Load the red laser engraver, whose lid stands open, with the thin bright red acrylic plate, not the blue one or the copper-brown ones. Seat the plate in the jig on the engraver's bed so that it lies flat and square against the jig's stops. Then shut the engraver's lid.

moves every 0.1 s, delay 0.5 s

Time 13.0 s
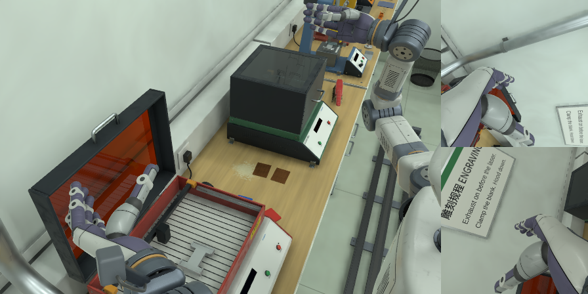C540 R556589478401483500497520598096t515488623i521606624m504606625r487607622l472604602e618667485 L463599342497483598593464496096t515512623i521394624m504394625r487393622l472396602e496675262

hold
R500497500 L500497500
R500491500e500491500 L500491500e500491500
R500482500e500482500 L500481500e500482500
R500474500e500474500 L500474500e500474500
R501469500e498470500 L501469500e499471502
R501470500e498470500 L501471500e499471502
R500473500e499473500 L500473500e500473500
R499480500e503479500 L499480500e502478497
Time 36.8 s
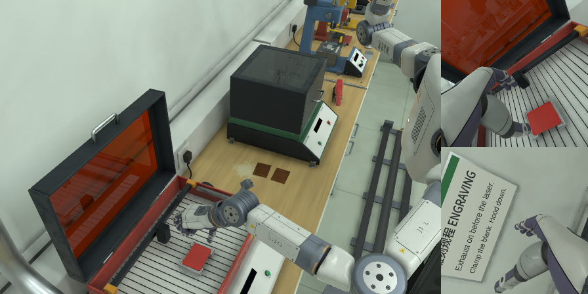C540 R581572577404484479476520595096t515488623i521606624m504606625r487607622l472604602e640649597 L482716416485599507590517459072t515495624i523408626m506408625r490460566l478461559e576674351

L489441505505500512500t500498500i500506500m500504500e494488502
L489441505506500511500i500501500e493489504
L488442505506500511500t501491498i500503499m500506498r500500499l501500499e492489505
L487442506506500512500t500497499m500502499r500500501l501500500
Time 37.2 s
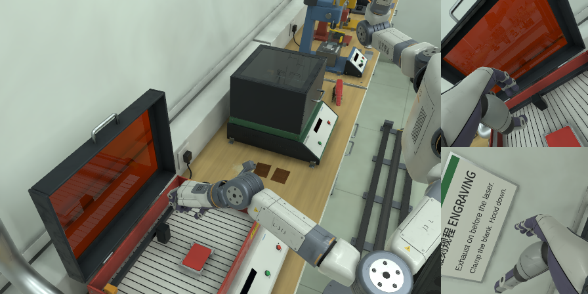C540 R581572577404483479476520595096t515488623i521606624m504606625r487607622l472604602e640649597 L477695418471595514586532461044t515480624i523420626m506423625r490460566l478461559e575669349

L485443507505499512500t501491498i500507499m500504499r500500498l500500499
L482444509505500511500t500503501i500500501m500497501r500500501l500500501
L478447510505500510500i500498501
L472452513504500509500m500497501
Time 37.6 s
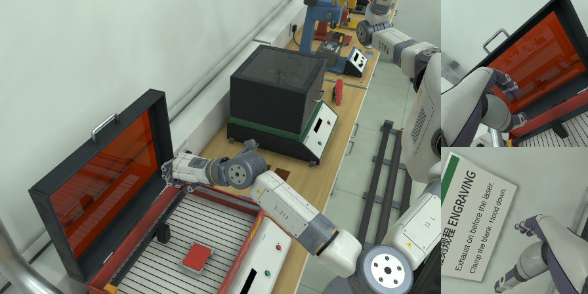C540 R581572577404483479476520595096t515488623i521606624m504606625r487607622l472604602e640649597 L473673420457588520580547463032t515477624i523430626m506431625r490460566l478461559e573665350

L467460516504499508500
L460471519503500507500
L454483521
L454496522
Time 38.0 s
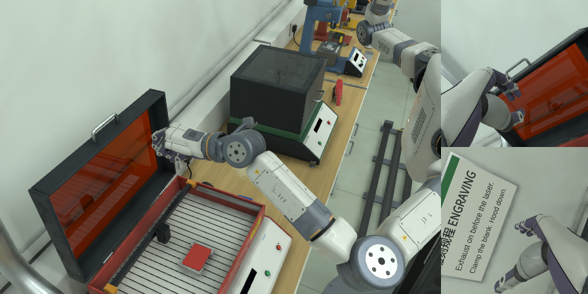C540 R581571577404483479476520595096t515488623i521606624m504606625r487607622l472604602e640649597 L467650423445580525573561467021t516470623i523434625m506434624r490460565l479461559e569661354

L456506521500499501500
L462515518
L468520515
L473522512
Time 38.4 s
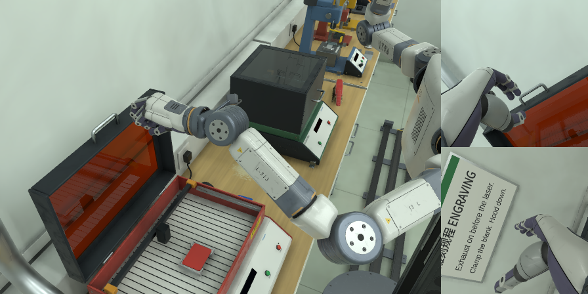C540 R581571577404483479476520595096t515488623i521606624m504606625r487607622l472604602e640649597 L455634428437572529566569471029t515475624i523431626m506431625r490460566l479461560e560656366

L477523510
L480520508
L484518507
L490511504
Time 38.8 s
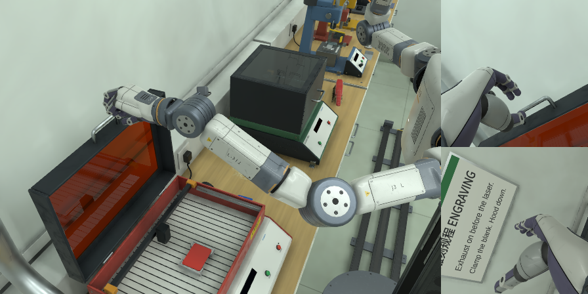C540 R581572577404484480476520595096t515488623i521606624m504606625r487607622l472604602e640649597 L438635436436571530565571471029t515475624i523431626m506431625r490460566l479461560e553650383

hold
hold
hold
hold
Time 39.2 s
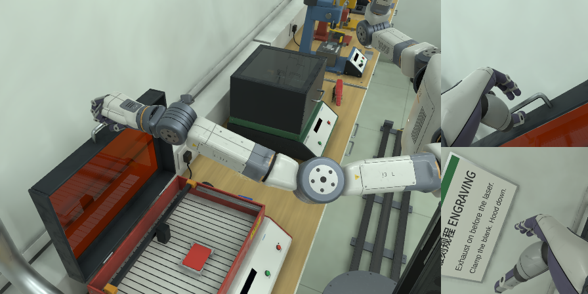C540 R581572577404483479476520595096t515488623i521606624m504606625r487607622l472604602e640649597 L429643440436571530564571471029t515475624i523431626m506431625r490460566l479461560e550648396

hold
L501500501t500495500i500506500m500505500
hold
L502500499t500495500i500507500m500505500
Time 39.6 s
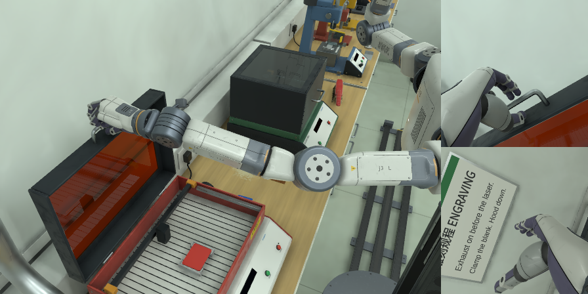C540 R581572577404483479476520595096t515488623i521606624m504606625r487607622l472604602e640649597 L426646441436571529564571471029t515475624i523431626m506431625r490460566l479461560e550646401

Lt500496500i500507500m500505500
L502500498t499496500i500507500m500505500
L503500499t499496500i500507499m500505500
L504500499t500496500i500507499m500505500
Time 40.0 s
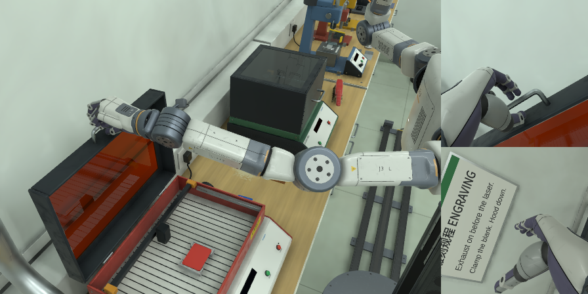C540 R581572577404484479476520595096t515488623i521606624m504606625r487607622l472604602e640649597 L426646441435571529564571471027t515474624i523432626m506432625r490460566l479461560e550647401

L505500498t500496500i500502499m500505500
L511499495t500496500m500506500e504508476
L518499491501500501500t500496500m500506500
L530500485t500495500m500501499
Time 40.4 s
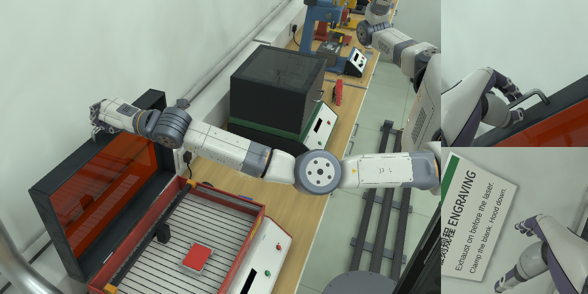C540 R581572577404483479476520595096t515488623i521606624m504606625r487607622l472604602e640649597 L427645441436571529564571471013t515468624i524441626m506439625r490460566l479461560e550647399

L541502480501501501500t500497499i499502499m500503498
L550503476501501501500t501489496i499506498m499507496r500500498l500500498
L555506474501500502500t502483492i498510496m499511494r500500497
L558510474501500502500t502481491i498510496m499511494l501500497
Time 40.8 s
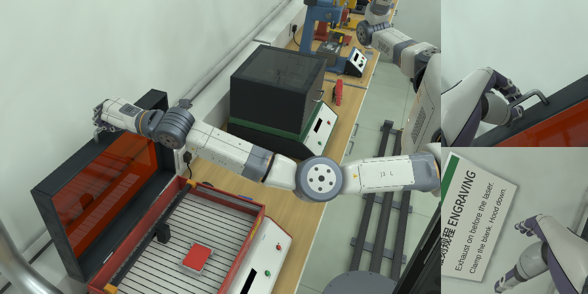C540 R581572577404484479476520595096t515488623i521606624m504606625r487607622l472604602e640649597 L429645440435571529564571471005t515463624i524444626m506444626r490460566l479461560e551650395

L558513474m499509495r500500497
L557516475501501502500t501484493m499508496r500500497l501499497
L556520475501501502500i498508497r500500497
L555524476501501502500r500500497l500500498
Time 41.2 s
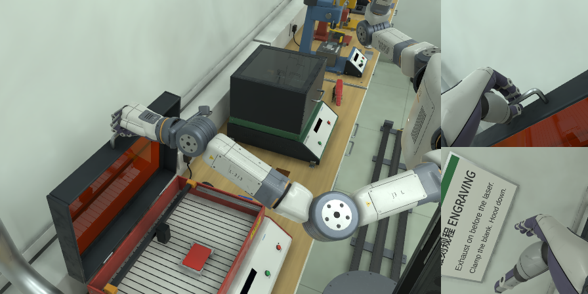C540 R581572577404484479476520595096t515488623i521606624m504606625r487607622l472604602e641649597 L442646434434569530563572472000t515460624i523445625m506446625r490460566l479461559e557659375

L553528476501501501500m499507497r500500497l500500498
L550532478501500502500m499508496l500500498
L548535479501500502500r500499497l500499498e550506467
L546537481l500499498
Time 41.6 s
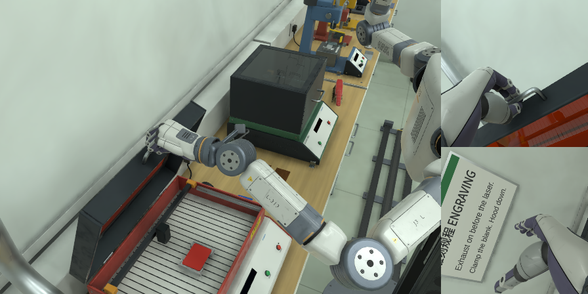C540 R581572577404484479476520595096t515488623i521606624m504606625r487607622l472604602e641649597 L463652424433567530562574473000t515457622i523447624m506450624r490460562l479461556e570669355

L543539482501501501500
L540542484501501501500r499499499l500499499
L538546485501501502500
L537550486501500502500r499498499
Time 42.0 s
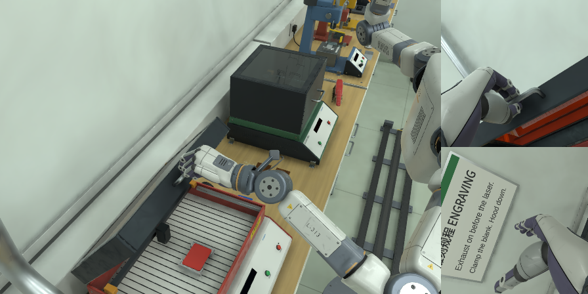C540 R581572577404484479476520595096t515488623i521606624m504606625r487607622l472604602e641649597 L482663415431565531560576473000t515457623i522448624m505450624r490460559l479460553e588675340

L534552486
L531555488501499502500
L527557489
L523556492501500502500t501484493
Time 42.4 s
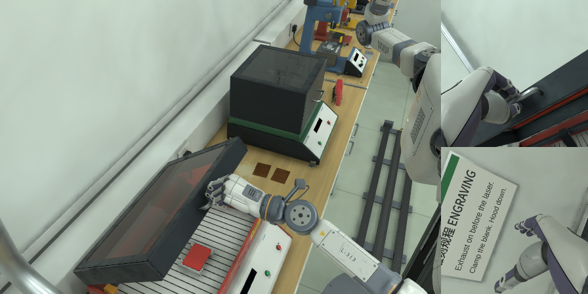C540 R581572577404484479476520595096t515488623i521606624m504606625r487607622l472604602e640649597 L497678409430563532558577474000t515457623i522448624m505451624r490459557l478459551e606679332

L519554493
L514546496
L511536497500500501500i499508497
L508525499
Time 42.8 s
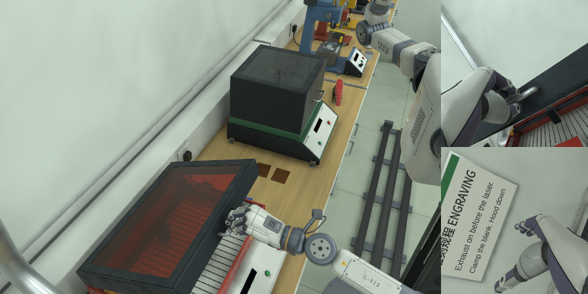C540 R581572577404484479476520595096t515488623i521606624m504606625r487607622l472604602e640649597 L509698403428561533556579475000t515457623i522448624m505451624r490457556l478458551e625694336

L506519499
L505513500
L504509500
L504508500
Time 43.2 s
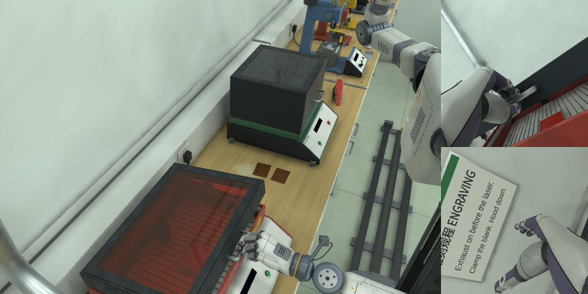C540 R581572577404484479476520595096t515488623i521606624m504606625r487607622l472604602e641649597 L515717401427560534554580475000t515457622i522447624m505451624r490457556l478458551e638706345

L504507500501499500500
L504507500i498509496
L504506500
L504506500
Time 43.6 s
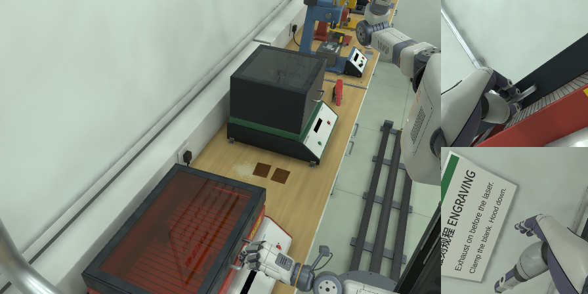C540 R581572577404484479476520595096t515488623i521606624m504606625r487607622l472604602e641649597 L516725400427559534553581475000t515456622i523447624m505450624r490457556l478458551e640709349

L504506500500500500500
L503507500t500486494
L503507501
hold
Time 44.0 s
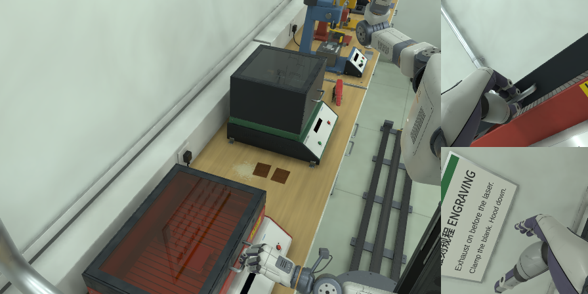C540 R581572577404484479476520595096t515488623i521606624m504606625r487607622l472604602e641649597 L516728400426559533554581476000t515456622i523447624m505450624r490457556l478458551e641711351

L503504500t503484493
hold
hold
hold
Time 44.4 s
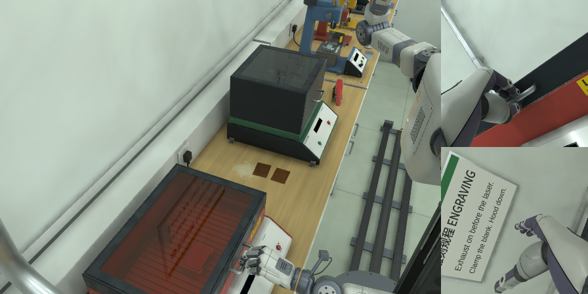C540 R581572577404484479476520595096t515488623i521606624m504606625r487607622l472604602e640649597 L516730400426559533553581476000t515456622i523447624m505450624r490457556l478458551e642711352

L503502500t501491496i499506498m500505497
L504502500t500499500i500501500m500501500
L504501500t500502500i500499500m500499500
L504499499t500504500i500497500m500497500
L507494497t499509500i500494499m500491499r500501501l500501501
L511487495t499518502i501485499m500482499r500501502
L519478491t500517502i500483499m500481498r500502506l501502505
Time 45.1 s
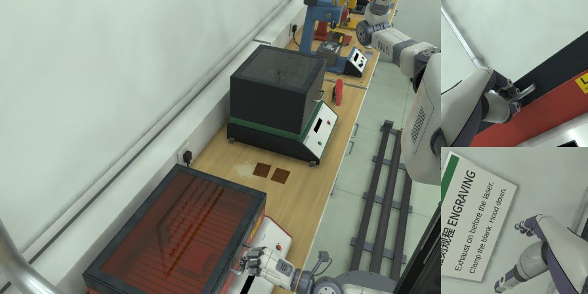C540 R581572577404484479476520595096t515488623i521606624m504606625r487607622l472604602e640649597 L517730400426558534553581476000t515455622i523446625m505450624r490457556l478458551e642712352

L527472488t500508501i500492500m501491499r500501504l501501504
L531468485t500514500i499489500m501489500r501502504
L532466485t500517501i500490501m501489501r500502503l501501503
L532466485r500501503
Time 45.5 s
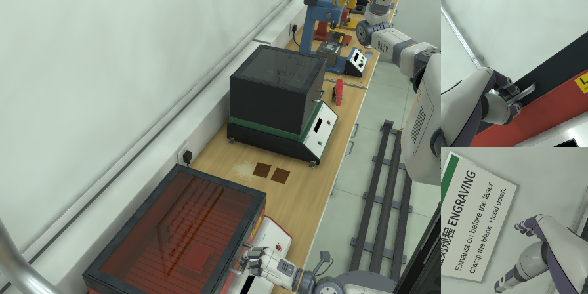C540 R581572577404484479476520595096t515488623i521606624m504606625r487607622l472604602e641649597 L518730399426559533553581476002t515459622i524440625m505443626r490457556l478458551e643711352

L530467486t500509500l500501503
L524475489r500500502
L517482492r500499502
L509491496
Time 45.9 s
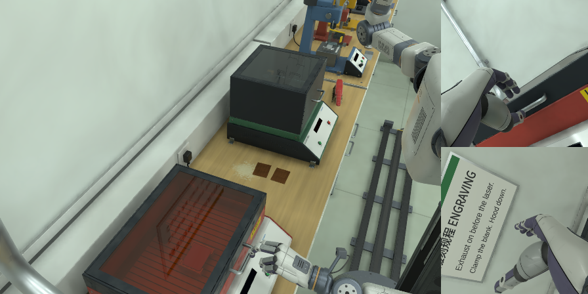C540 R582571577404483479476520595096t515488623i521606624m504606625r487607622l472604602e640649597 L527720395426559533553581476034t515474624i524426625m506426624r490459561l479460555e651704346

L503496498l500499501
hold
hold
hold
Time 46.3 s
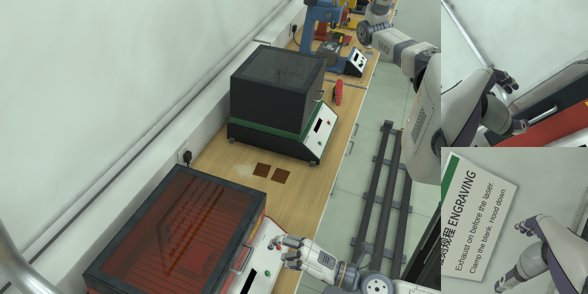C540 R582572577404483479476520595096t515488623i521606624m504606625r487607622l472604602e640649597 L538708390426559533554581476059t515490624i524416626m507416625r490461564l479461559e663693340

hold
hold
hold
hold
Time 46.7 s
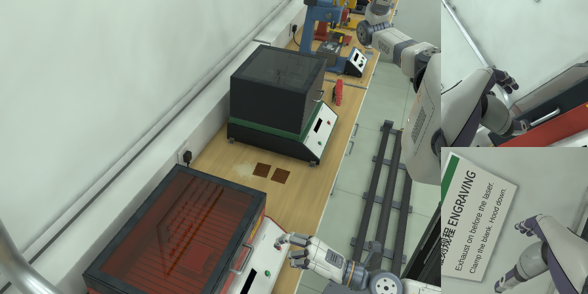C540 R581572577404483479476520595096t515488623i521606624m504606625r487607622l472604602e640649597 L541705389426559533553581476059t515490624i524416626m507416625r490460566l478461560e665691340

hold
hold
hold
hold
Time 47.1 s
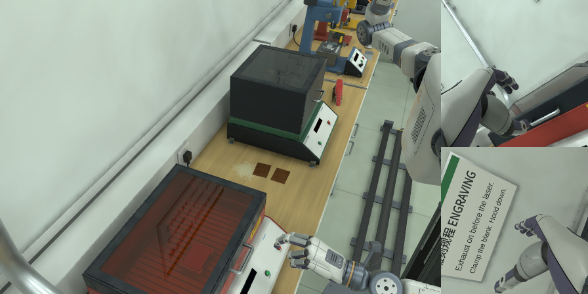C540 R581572577404483479476520595096t515488623i521606624m504606625r487607622l472604602e640649597 L541705389426559533553581476059t515490624i524416626m507416625r490460566l478461560e665691340

hold
hold
hold
hold
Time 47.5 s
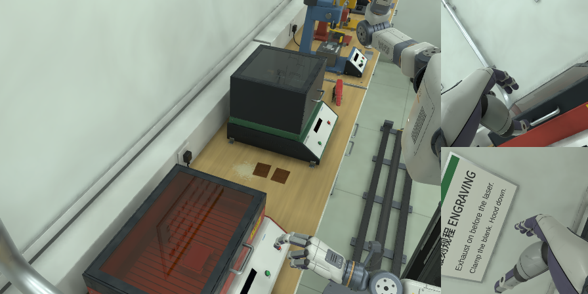C540 R581572577404483479476520595096t515488623i521606624m504606625r487607622l472604602e640649597 L541705389426559533553581476059t515490624i524416626m507416625r490460566l478461560e665691340

done
